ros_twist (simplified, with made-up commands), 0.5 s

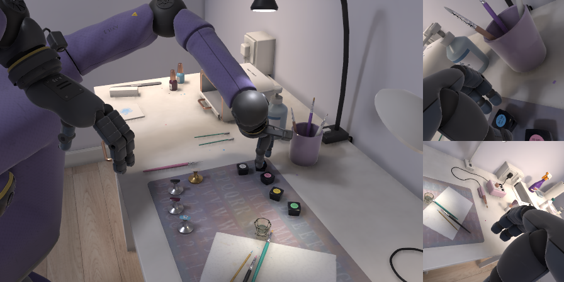R 441 72 268, 0 0 -100, 100 0 0, 83, tips 17 -11 104, 26 92 107, 7 92 107. L 563 487 40, -1 0 -100, 12 -99 0, 32, tips 17 -16 106, 26 -64 106, 7 -64 106. Camera 785 -278 576, -36 77 -53, 91 42 1

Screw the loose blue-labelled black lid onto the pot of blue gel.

right_twist: {linear: {x: 0.000, y: 0.000, z: 0.000}, angular: {x: 0.00, y: 0.00, z: 0.00}}
right_gripper: {position: 0.083}
right_thumb: {thumb_x: 0.000, thumb_y: 0.000, thumb_z: 0.000}
right_index: {index_x: 0.000, index_y: 0.000, index_z: 0.000}
right_middle: {middle_x: 0.000, middle_y: 0.000, middle_z: 0.000}
left_twist: {linear: {x: -0.002, y: -0.003, z: 0.000}, angular: {x: 0.00, y: 0.01, z: 0.87}}
left_gripper: {position: 0.032}
left_thumb: {thumb_x: 0.000, thumb_y: 0.000, thumb_z: 0.000}
left_index: {index_x: 0.000, index_y: 0.000, index_z: 0.000}
left_middle: {middle_x: 0.000, middle_y: 0.000, middle_z: 0.000}
